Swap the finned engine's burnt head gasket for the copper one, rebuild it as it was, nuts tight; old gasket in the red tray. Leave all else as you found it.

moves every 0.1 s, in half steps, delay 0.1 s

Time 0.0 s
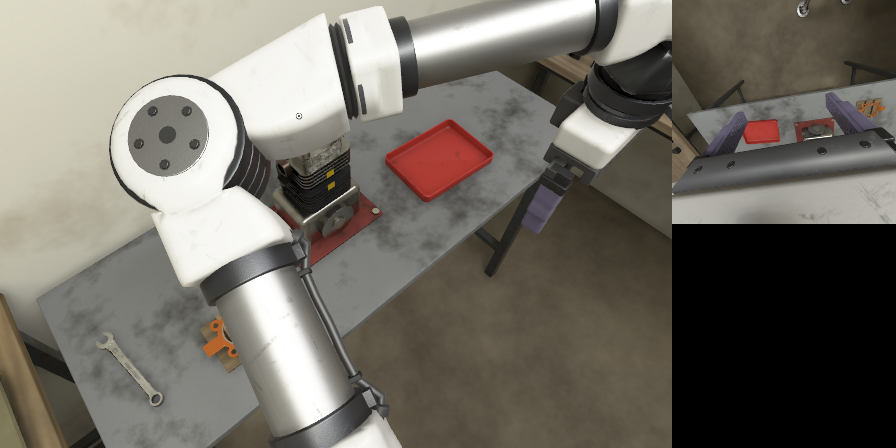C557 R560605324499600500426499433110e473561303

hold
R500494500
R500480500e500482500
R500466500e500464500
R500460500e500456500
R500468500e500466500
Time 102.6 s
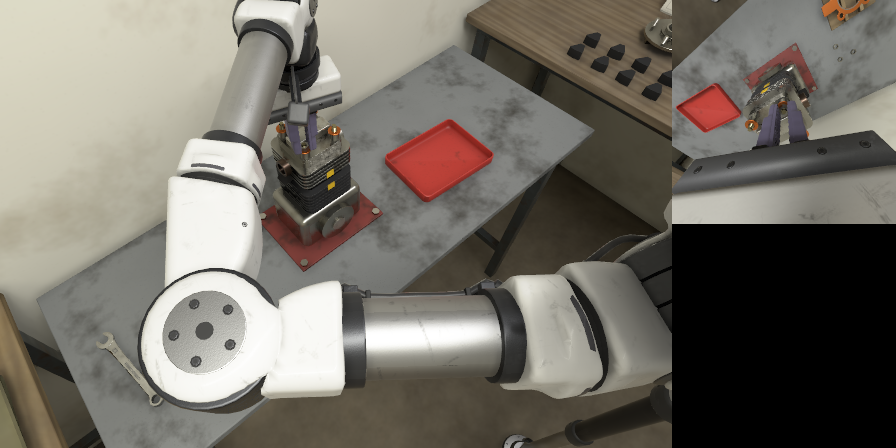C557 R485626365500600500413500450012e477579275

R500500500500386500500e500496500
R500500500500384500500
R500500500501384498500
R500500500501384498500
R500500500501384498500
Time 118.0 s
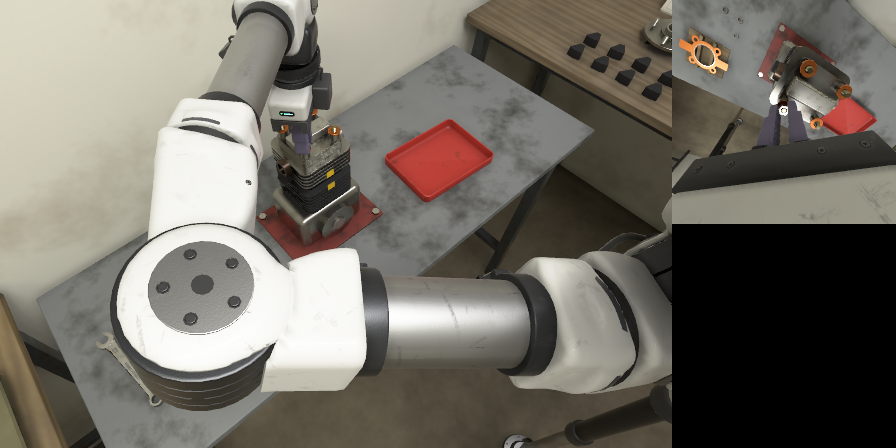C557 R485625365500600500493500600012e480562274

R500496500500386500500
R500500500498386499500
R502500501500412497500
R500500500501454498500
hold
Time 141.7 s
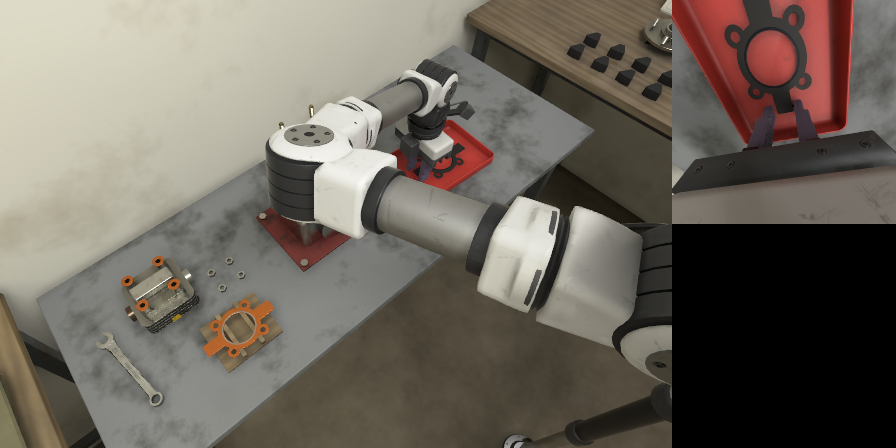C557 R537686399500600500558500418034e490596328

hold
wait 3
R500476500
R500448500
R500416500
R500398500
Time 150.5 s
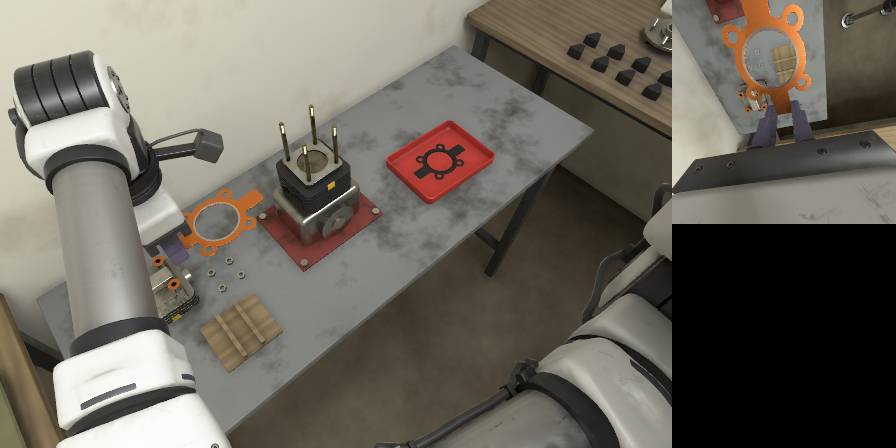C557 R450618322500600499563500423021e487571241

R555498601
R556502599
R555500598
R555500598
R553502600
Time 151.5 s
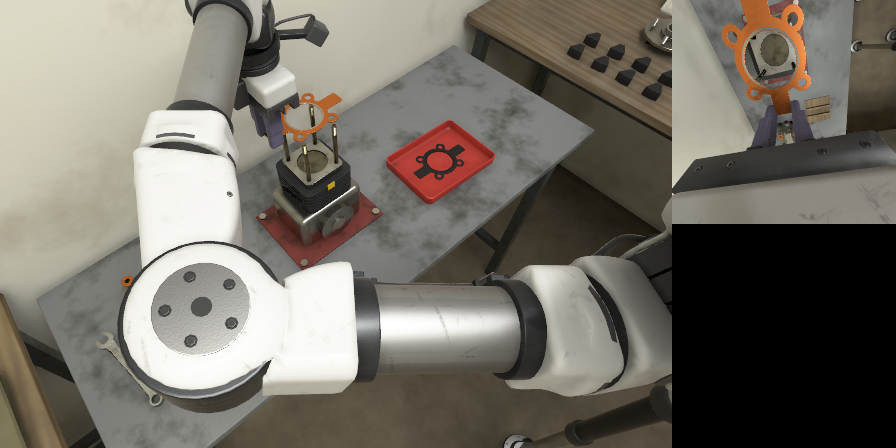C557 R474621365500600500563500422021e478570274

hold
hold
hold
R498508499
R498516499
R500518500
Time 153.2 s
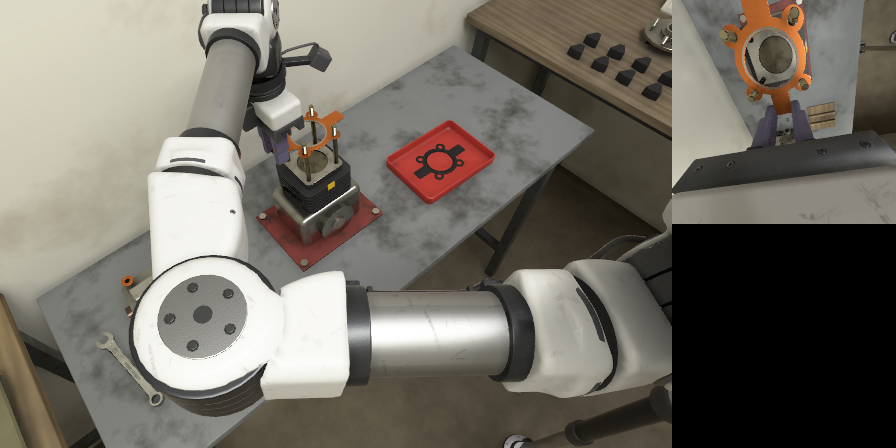C557 R474633365500600500563500422021e477576275

R500554500
R498550499
R500536500
R500522500
R500514500
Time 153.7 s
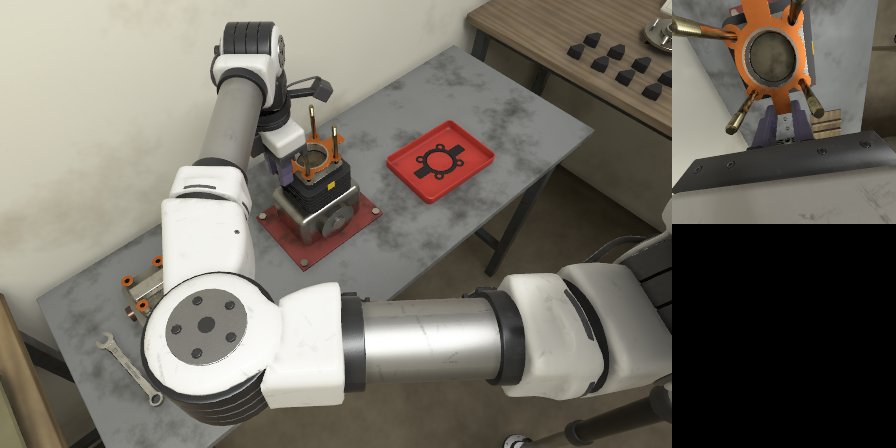C557 R474644365500600500563500422021e477581275

R500514500500500500513
hold
hold
R500500500
hold
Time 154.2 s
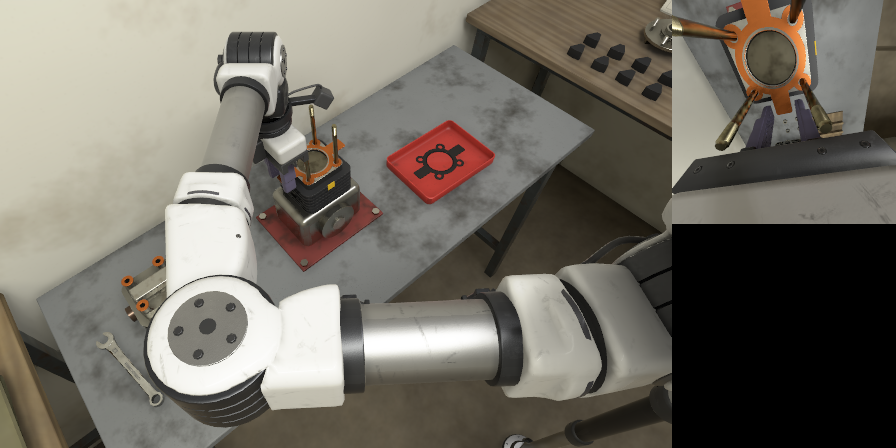C557 R474646365500600500563500422034e477582275

hold
R486482492500500500540
R472468480500500500540
R445470463502500501540
R422484453500500500540
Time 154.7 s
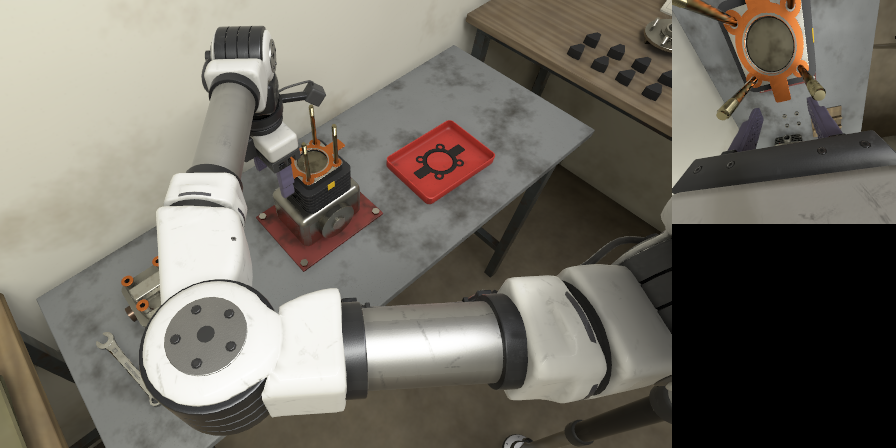C557 R470642363500600500563500422069e477581273

R404494443500500500533
R400498442
R398500438
R398500438499498502500
R397500440
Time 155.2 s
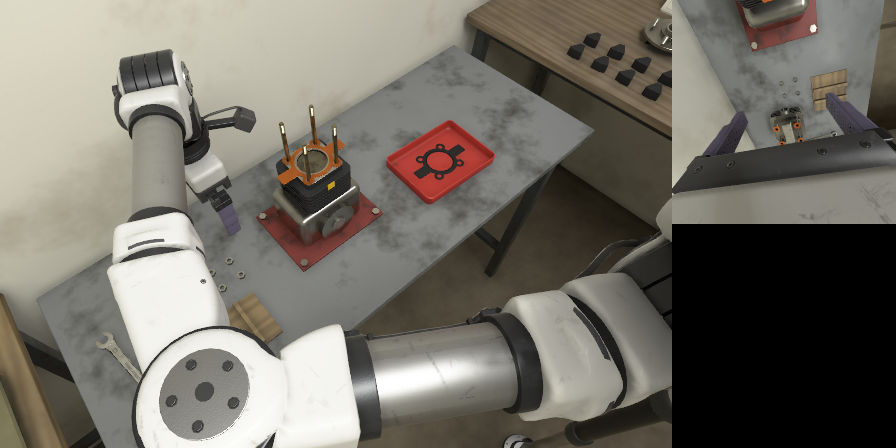C557 R444641347500600500563500422110e478580263

R398502441
R398508441
R406520445
R427552459
R455582474
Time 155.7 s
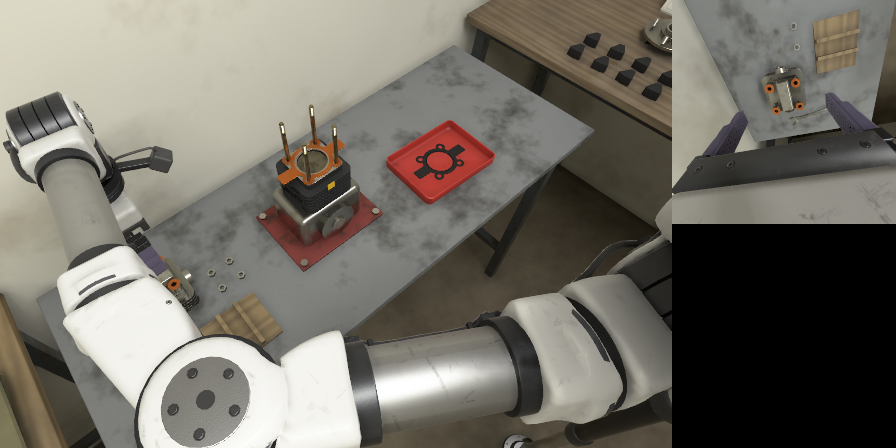C557 R420646333500600500563500423110e478583264

R479584488
R493564497
R499534502
hold
hold
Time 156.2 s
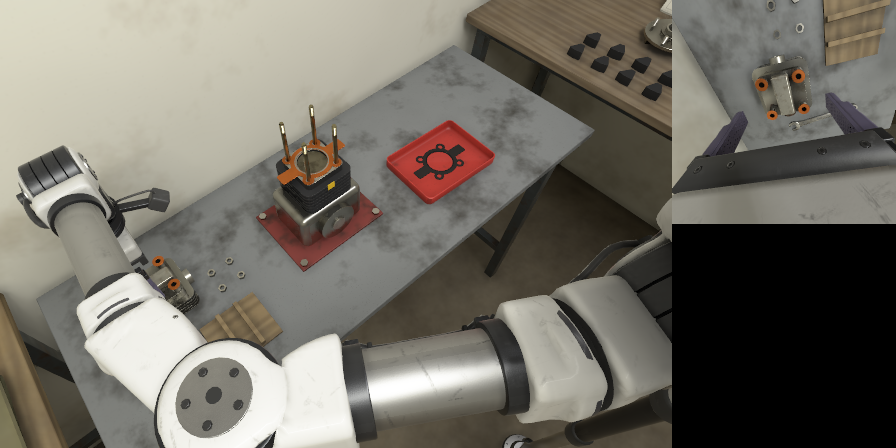C557 R417659332500600500563500423110e478590265

hold
R500526500
R498554499e503534503
R498582499
R498588499
R500580500
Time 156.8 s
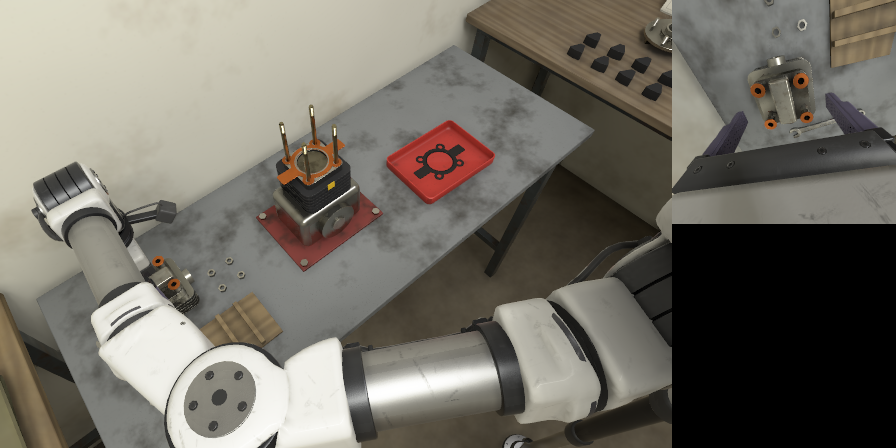C557 R417671332500600500563500423110e478597267

R498564499
R500550500
R500542500
R500526500
hold
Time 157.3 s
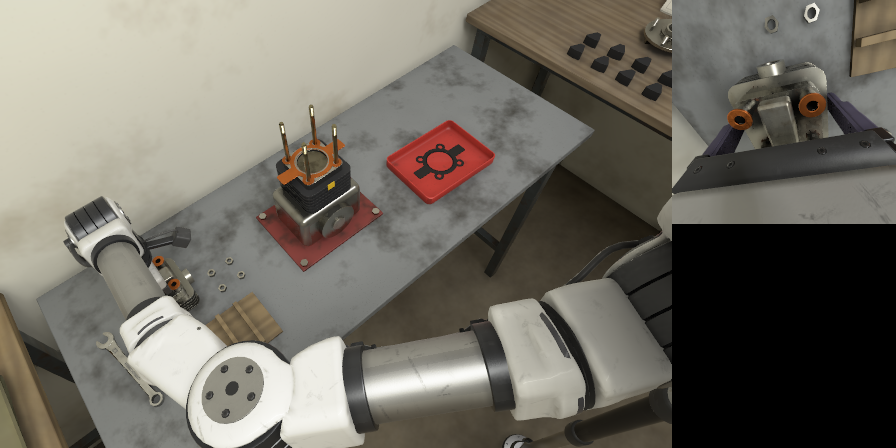C557 R417684332500600500563500423110e479603269

hold
R501500498500500500460
R500500500500500500460
R500500500500500500460
R500500500500500500460
R500500500500500500490
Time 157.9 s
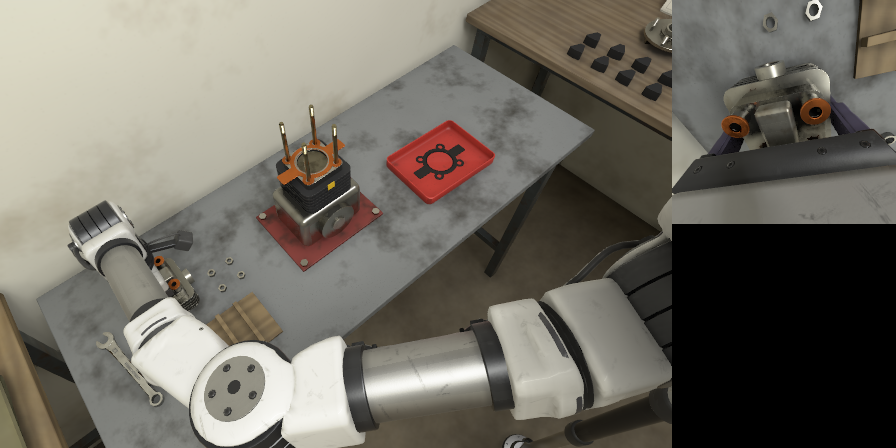C557 R417686332500600500563500423098e479604269

R500500500500500500490
R500500500500500500490
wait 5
R500484500
R500464500
R500434500
R500410500
R500384500
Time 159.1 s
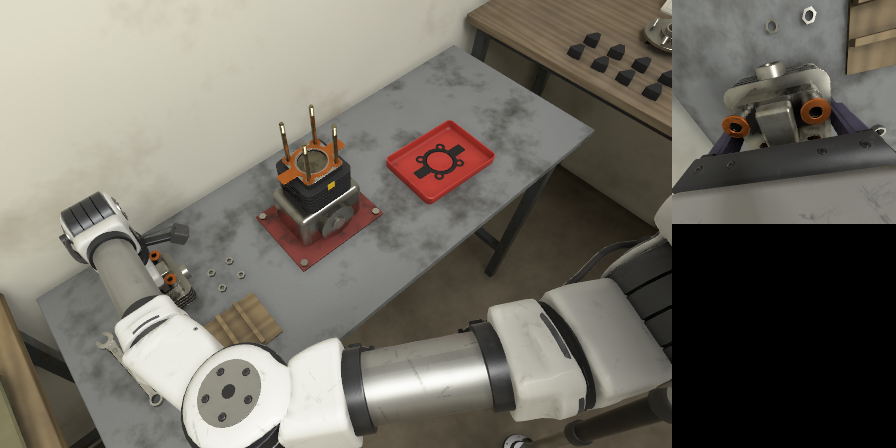C557 R417676331500600500563500423098e479599267

R499374502
R500370500
R502374501
R502374501
R502374501
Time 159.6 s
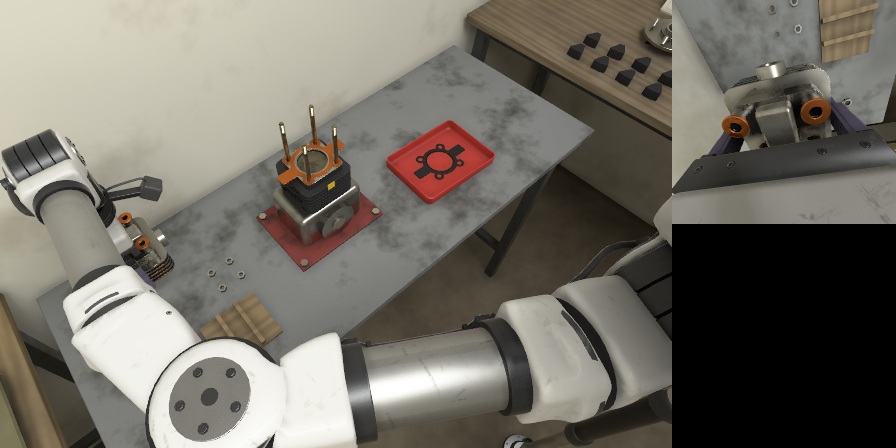C557 R417647331500600500563500423098e478583264

R504374501
R512376507
R532390521e506454502
R558410536
R582444551
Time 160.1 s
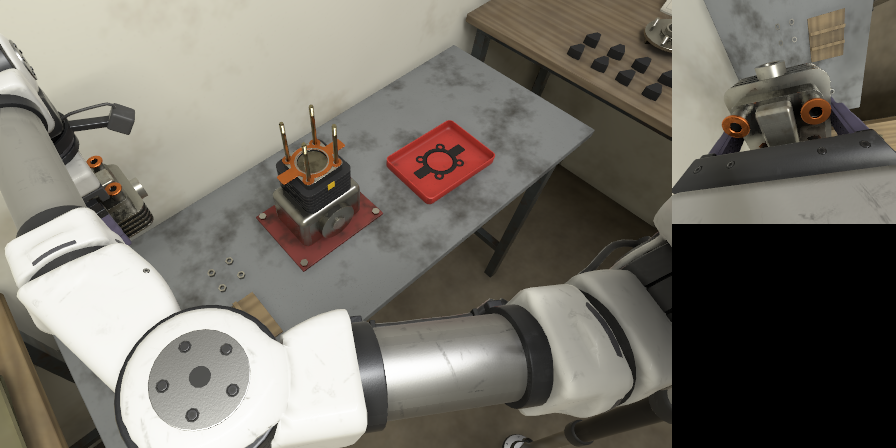C557 R423620335500600500564500423098e479571264

R593470560
R601490563
R601494563
R601494563
R602492564
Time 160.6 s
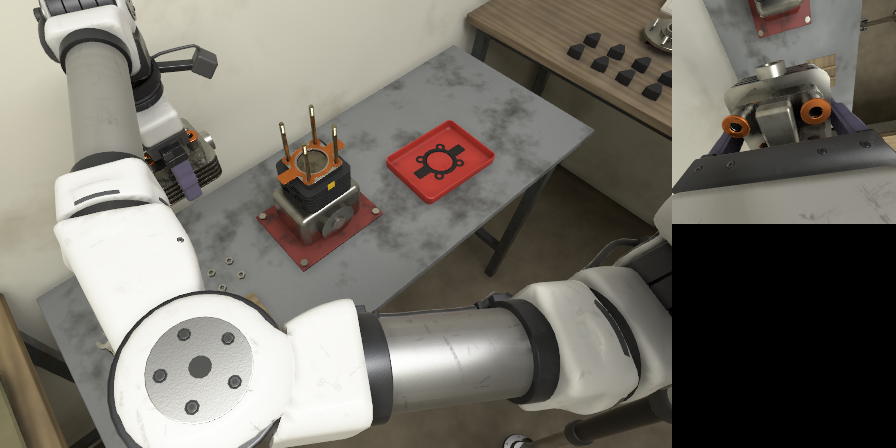C557 R445617349499600499564500423098e480568265

R602494564501500498500
R601494563
R601494563
R601494563
R596494559
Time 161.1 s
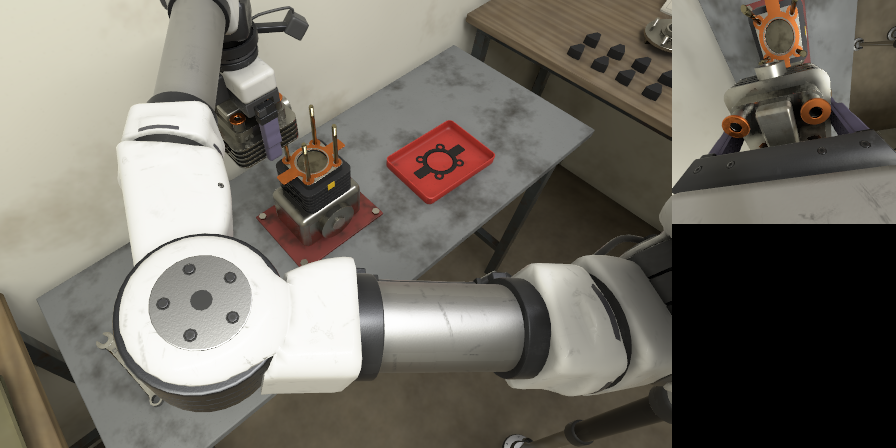C557 R470617365500600500564500423098e479566274

R584496552
R558506536
R533516519
R512512507
hold
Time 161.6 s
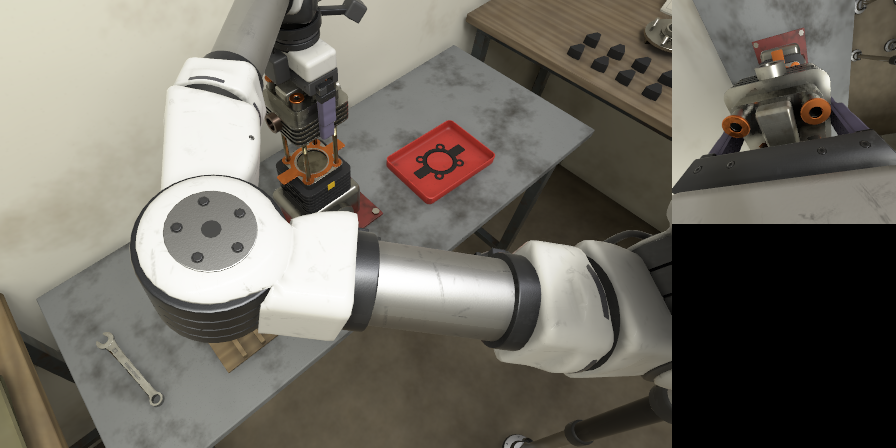C557 R485620375500600500564500423098e478565284

hold
R501492498
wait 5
R501498498
R501502498
R501506498
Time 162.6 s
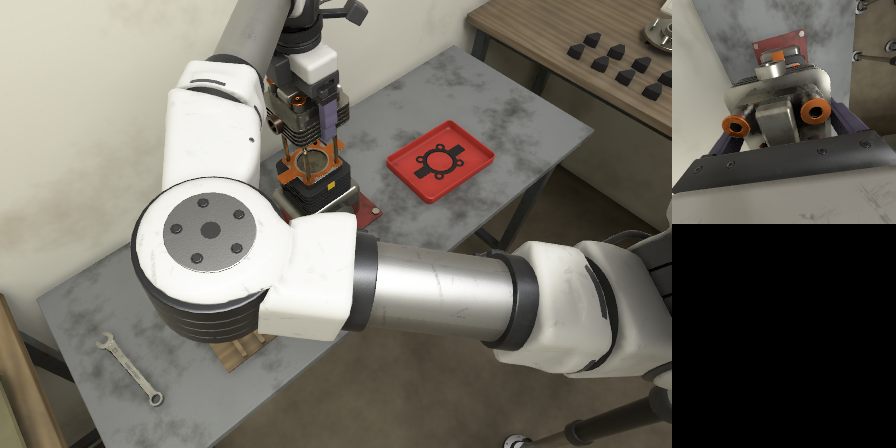C557 R486621375500600500564500423098e478566284

R500506500
R500506500
R500504500
R501500498
hold
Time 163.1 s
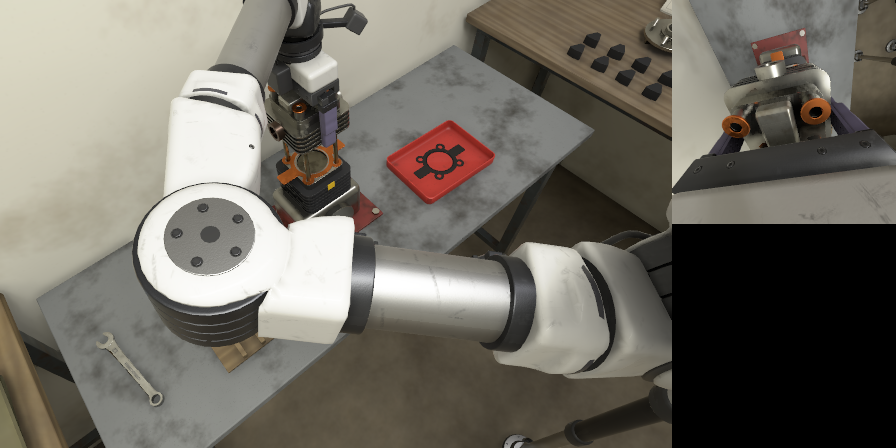C557 R486624375500600500564500423098e478568284

hold
hold
R500510500
R500528500
R500540500
R500540500
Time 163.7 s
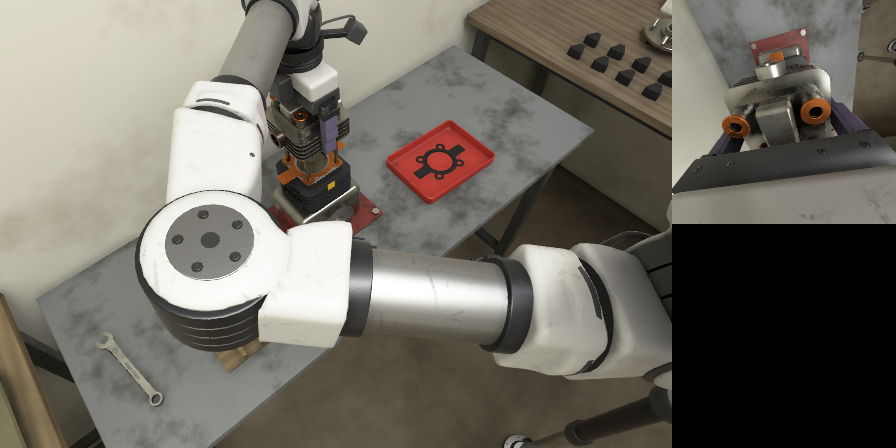C557 R486629375500600500564500423098e478569284

R501538498
R501538498
R500528500
R500520500
R500510500
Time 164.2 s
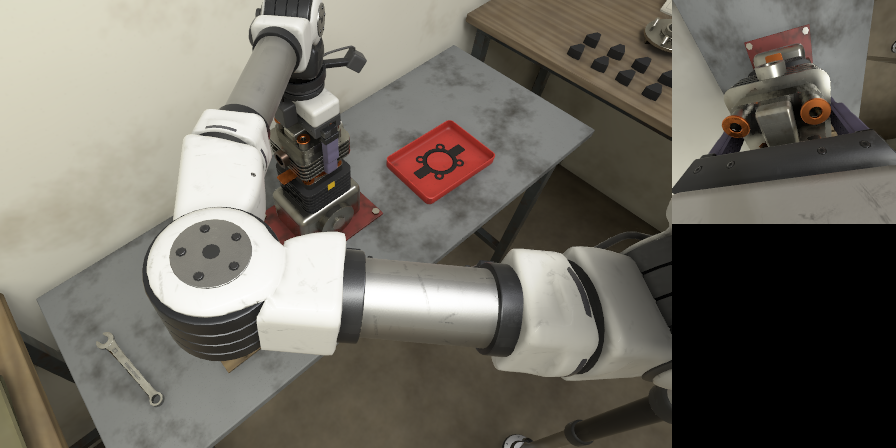C557 R486639375500600500563500423098e477575284

R500508500
R500506500
R500506500
R500504500
R500504500
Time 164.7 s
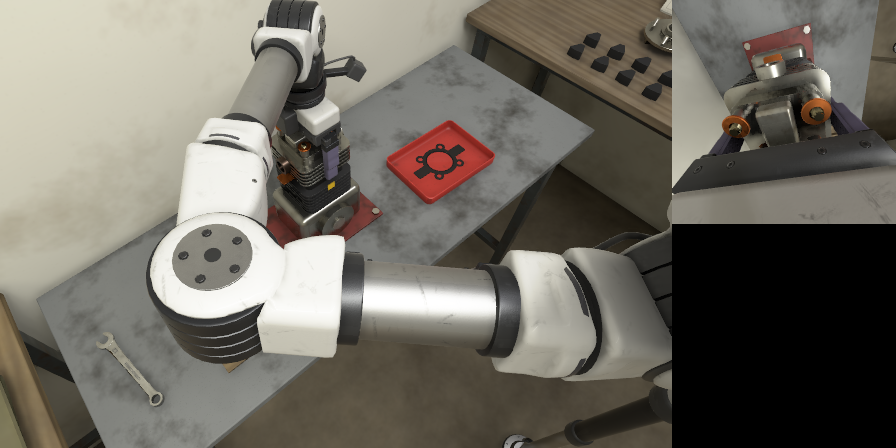C557 R486643375500600500563500423098e477577285

hold
hold
hold
R500500500500498500512
hold
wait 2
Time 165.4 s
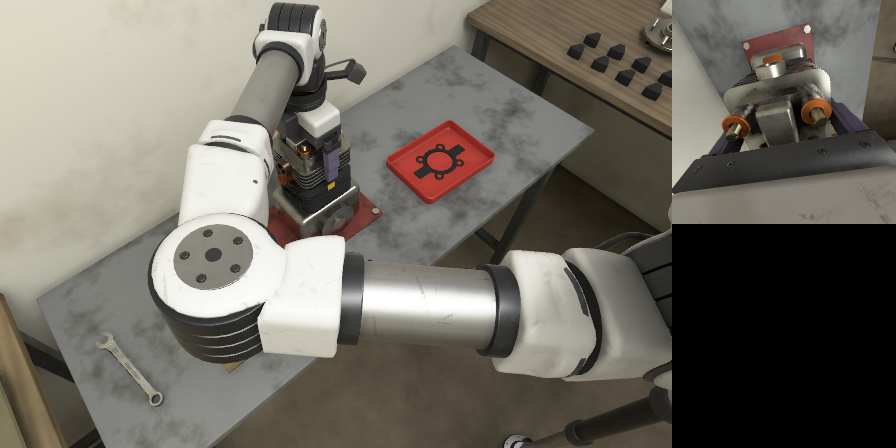C557 R486644375500600500564500423098e477577285

hold
hold
R501488498
R501466498
R501438498
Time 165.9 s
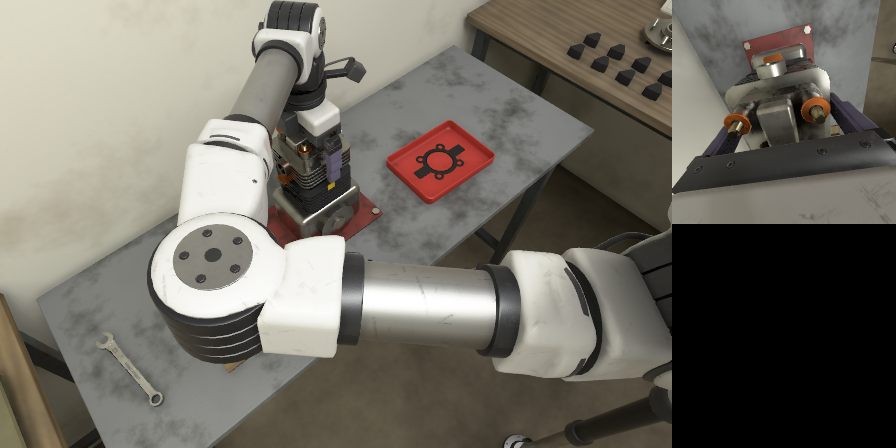C557 R486642375500600500564500423110e477577285

R500418500
R498406499500500500460
R495404496500500500460
R476424478500496500460e505472478
R446458452500490500500
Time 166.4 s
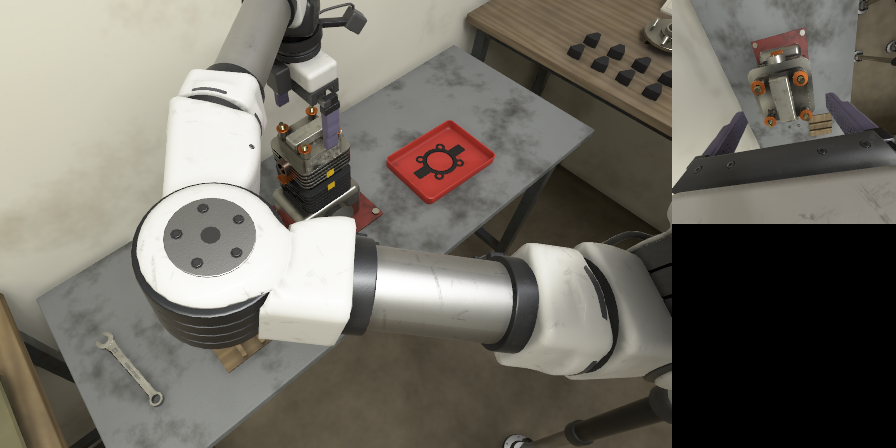C557 R484619373499600500565501424096e478566283

R421486429500484500460
R410496420500482500460
R410500420500484500460
R410500420498484499471
R412506418498482499500
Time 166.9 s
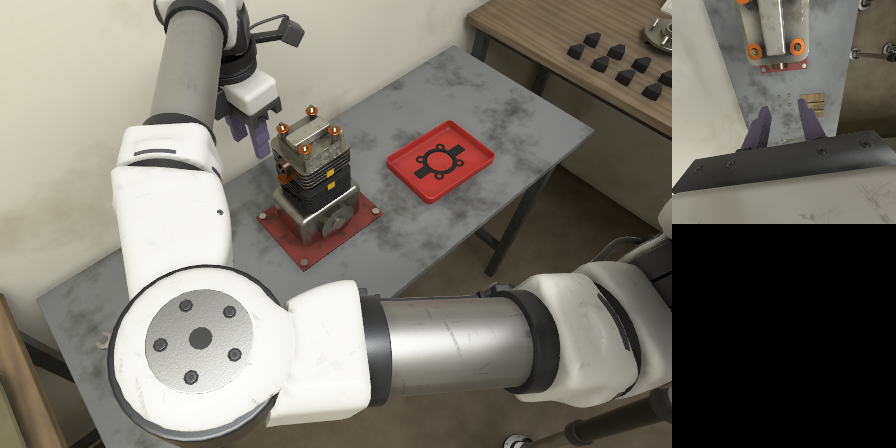C557 R463618354500600500575500433024e480566265

R412514421500480500500
R420534427500480500500
R429560438499478502500
R450588454499478502500
R469606475500478500500
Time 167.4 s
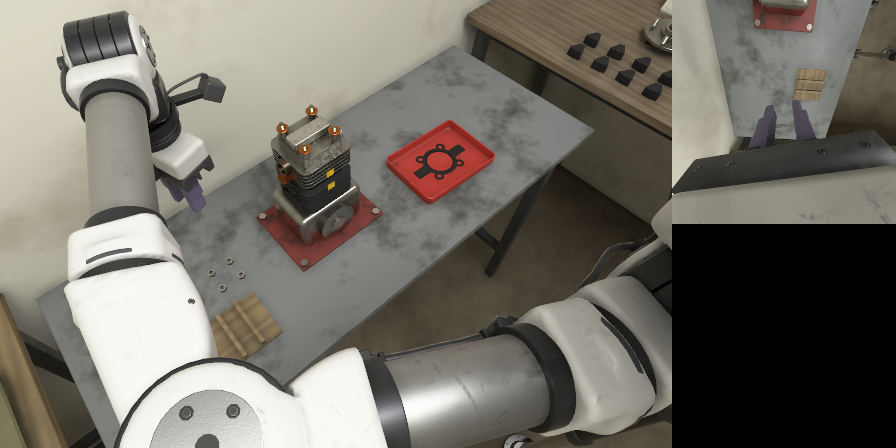C557 R445626338500600500584500447024e481570256

R486614489500480500500
R495618496499482502500
R500618500500484503500
R502618501502484501500
R500616500500484500500
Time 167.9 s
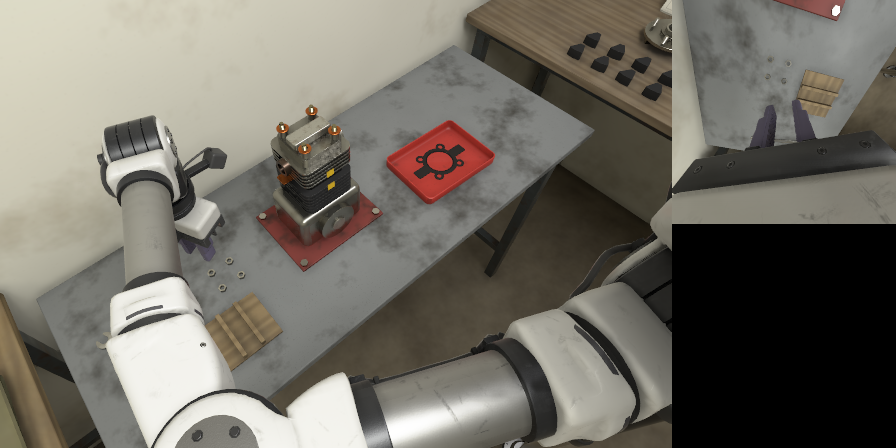C557 R443656336500600500592500461024e481584254

R500610500500484500500e500562513
R498590499500486500500e502556510
R500562500502490501500e502538507
R500534500
R500514500
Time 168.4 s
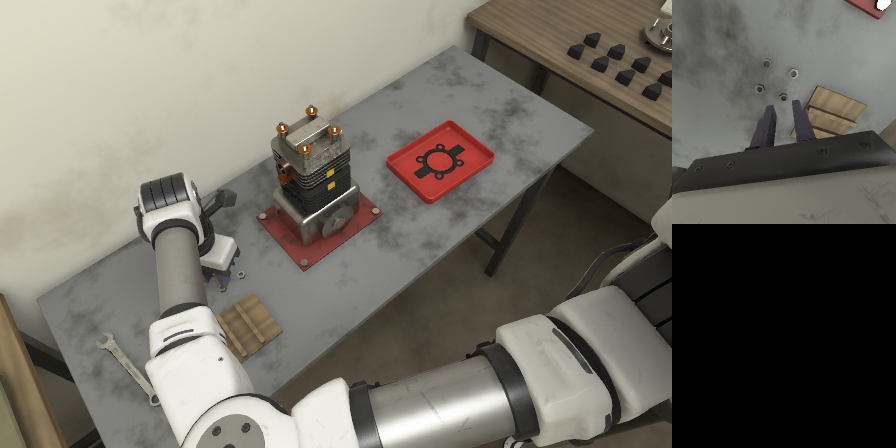C557 R443678336500600500596500472024e481598257

R500504500500500500500
hold
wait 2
R500512500
R500526500500502500500
R500532500
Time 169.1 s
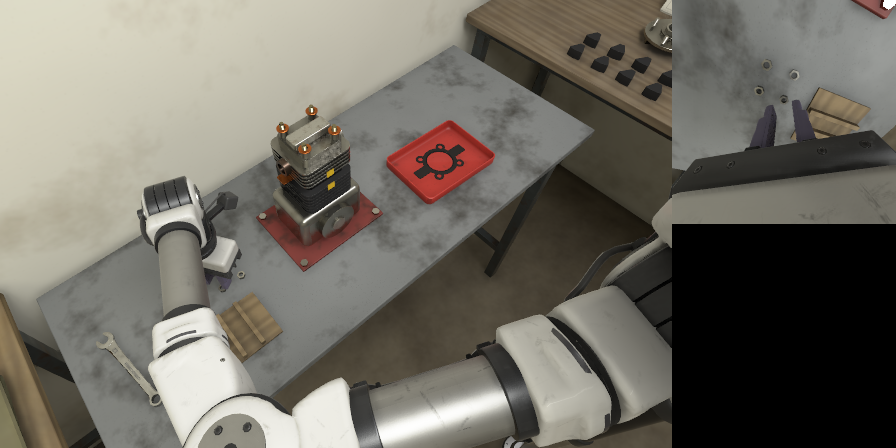C557 R443680336500600500596500472024e481599257

R500524500500502500500
R500518500
R500516500
R500512500
hold
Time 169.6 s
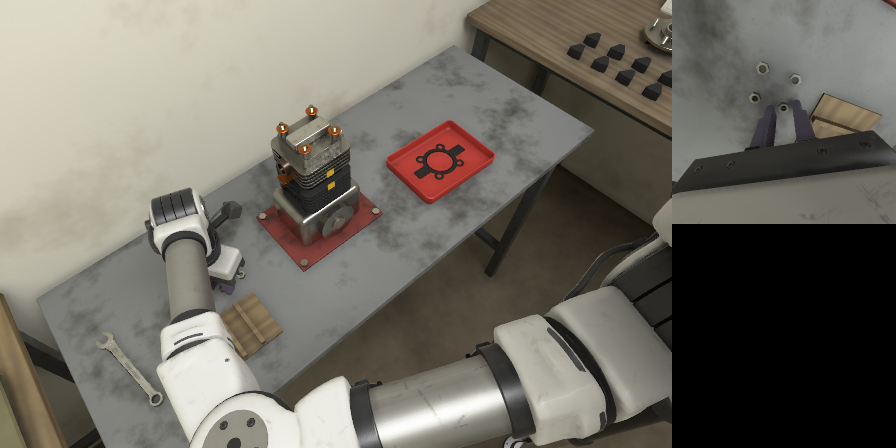C557 R443686336500600500596500470024e481602258

hold
R498500499500500500476
hold
hold
hold
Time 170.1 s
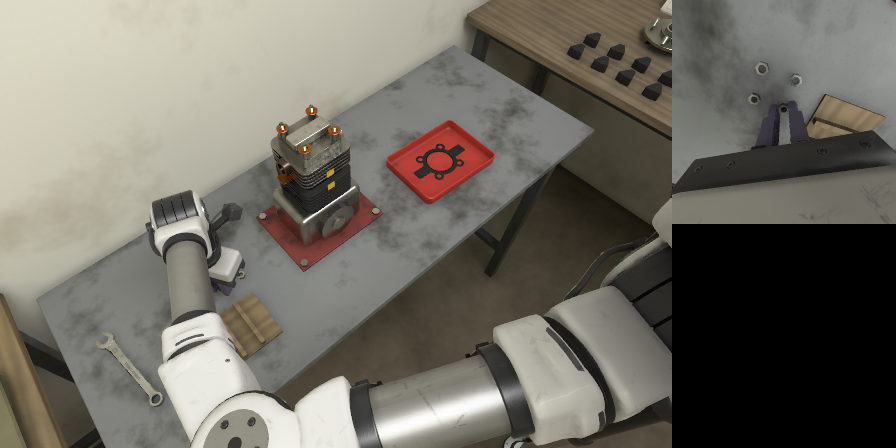C557 R443686336500600500596500470013e481602258

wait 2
R500480500
R500458500500496500500
R500430500500476500500
R502414501500454500500
R502398501500438500500
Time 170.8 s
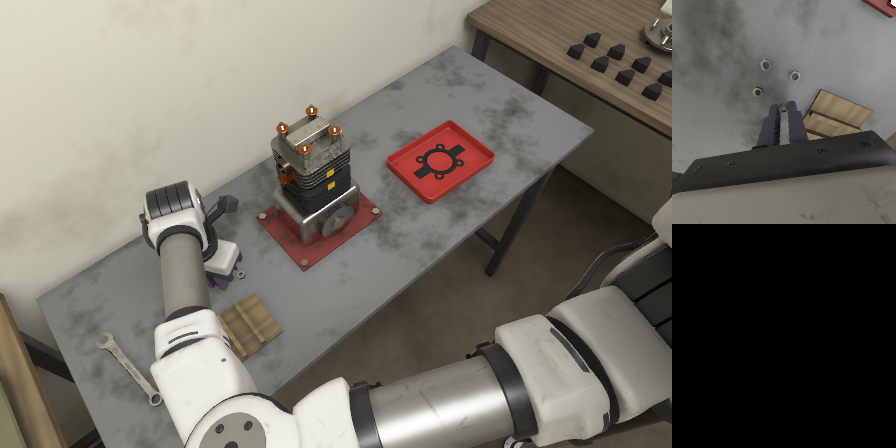C557 R443677336500600500598500481012e481596256

R502392501501432498500
R500388500501428498500e500452490
R500386500501428498500e499454494
R502386501500428497500
R504388501500428497500
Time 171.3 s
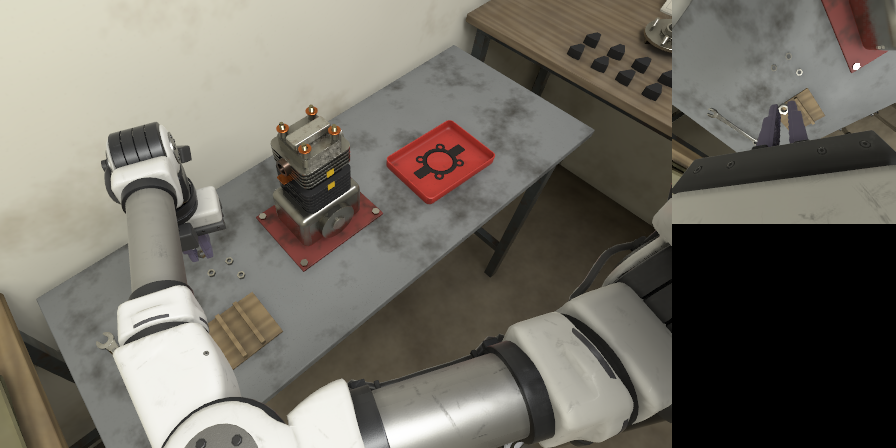C557 R443649336499600501592500540012e481583254

R507388503500424500500
R515392510500420500500
R531404522501414498500
R549422535501412498500
R570448547500412497500
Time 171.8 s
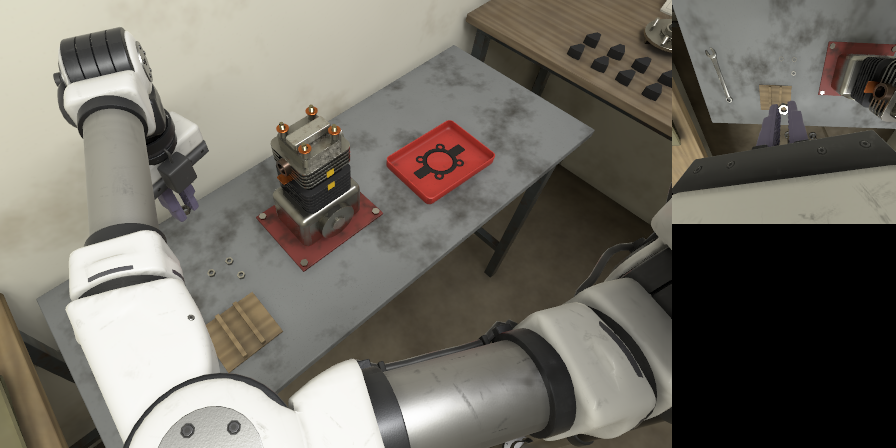C557 R447623339500600500544500590012e482568256

R586470556500414497500
R593488563501420498500
R594498565500424500500
R595502564501426498500
R592502561501428498500
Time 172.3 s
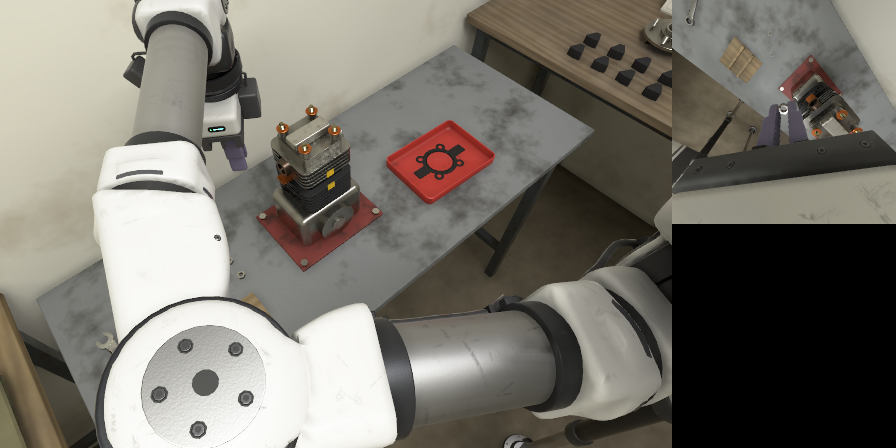C557 R466617352499600500482500598012e482561263

R581506553501438498500
R563512543501452498500e497492542
R538524526501470498500
R518532512501486498500
R503528503
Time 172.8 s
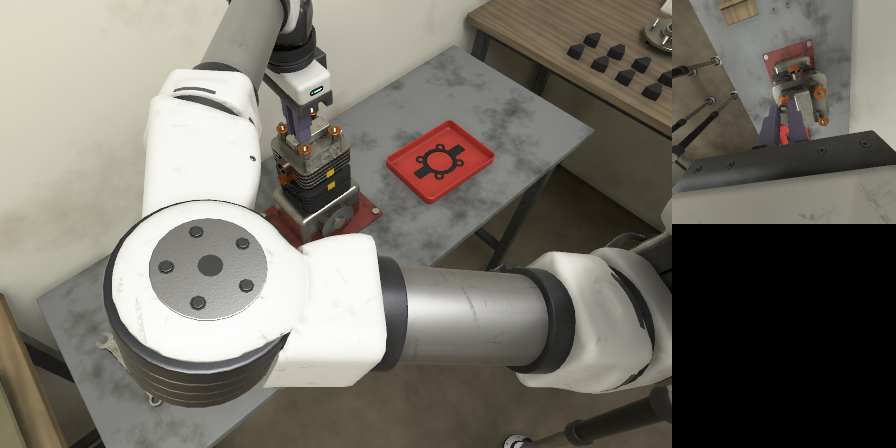C557 R485620364500600500438500578012e481558274

R499520502500498500500
R500516500
R500516500
hold
hold
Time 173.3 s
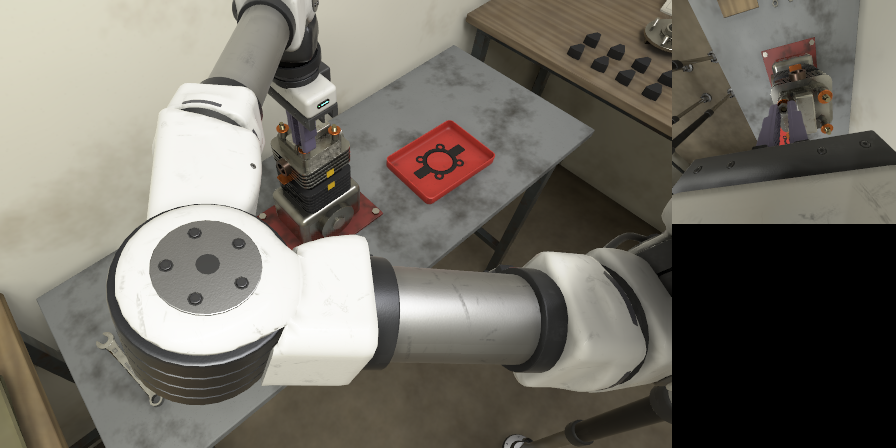C557 R485625365500600500437500577012e480560274

hold
R498504499500544500500
R498504499499588502500
R498504499499612502500
R498504499499612502500
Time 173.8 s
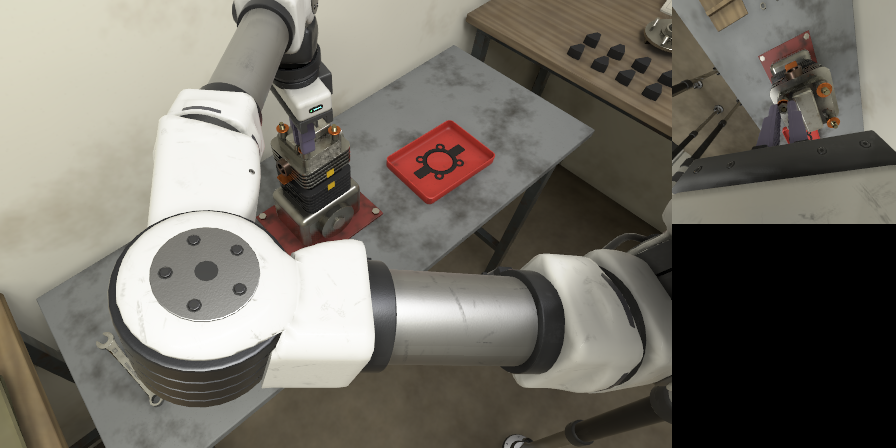C557 R485625365500600500470500595012e479562274

R498504499499612502500
R498504499499614502500e493532499
R497504500499614502500
R497504500500614500500
R499504502500614500500
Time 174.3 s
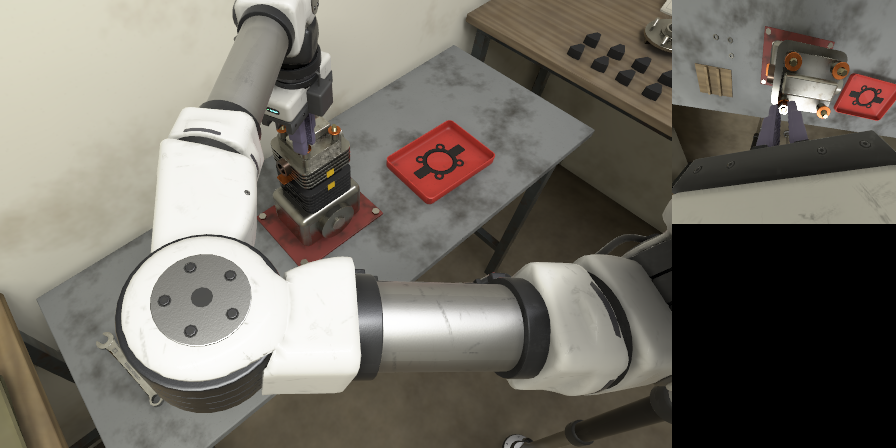C557 R485625364500600500562500579012e478569274

R499504502502614501500
R499504502500614503500
R499504502500614503500
R499504502499614502500
R502504501500614500500
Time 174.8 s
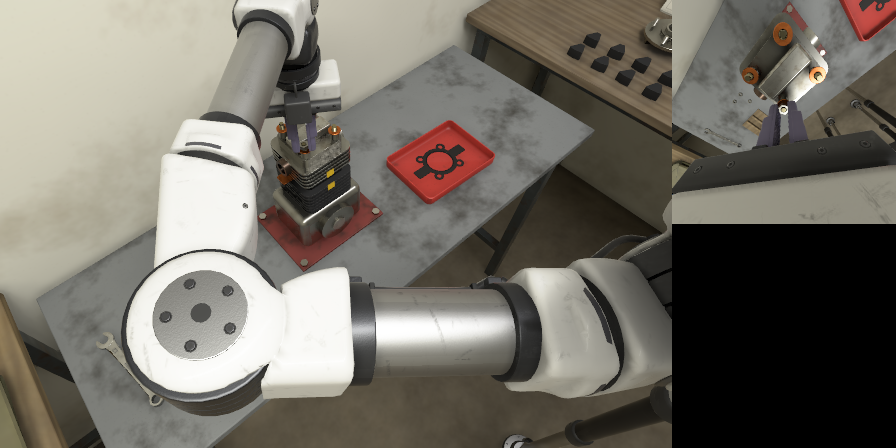C557 R485625364499600500600501493012e477572274

R502504501500614500500
R502504501500614500500
R502504501499614502500
R502504501499614502500
R503504500500614500500e497524503
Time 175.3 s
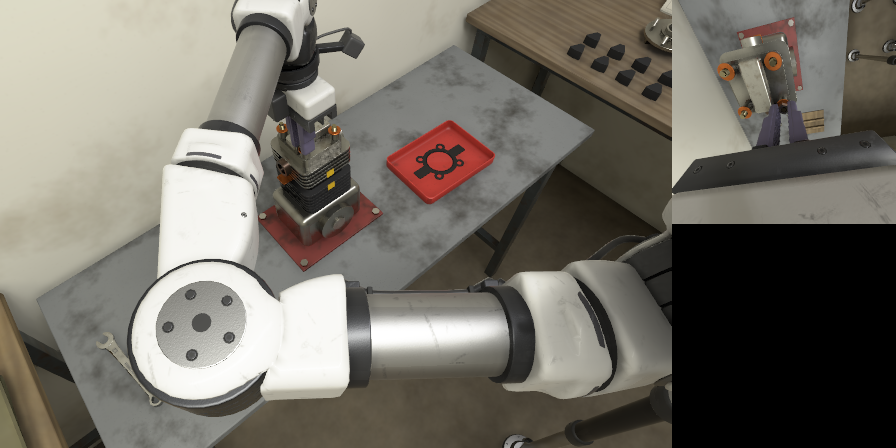C557 R484625364500600500558500418012e477575274

R503504500500614500500
R503504500500614500500
R503504500497614500500
R504504498497614500500
R504504498499614502500
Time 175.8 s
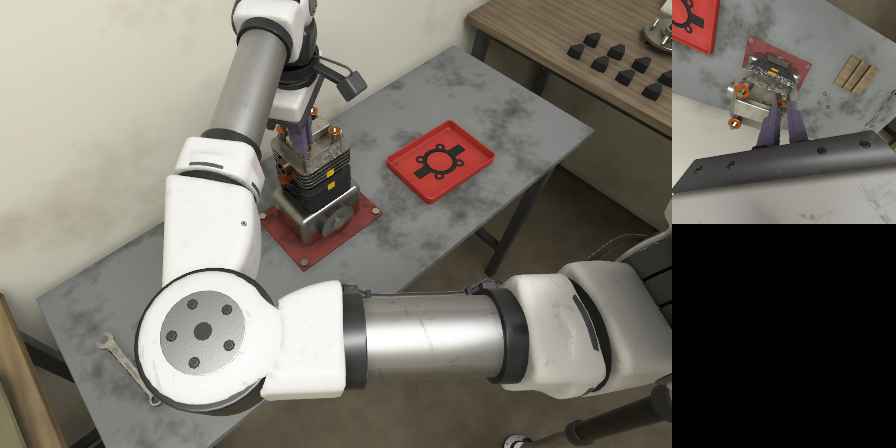C557 R484625365499600500456500410012e477579275

R503504497500614500500
R503504497497606500510
R503504497497570500509
R503504497498530499500
hold
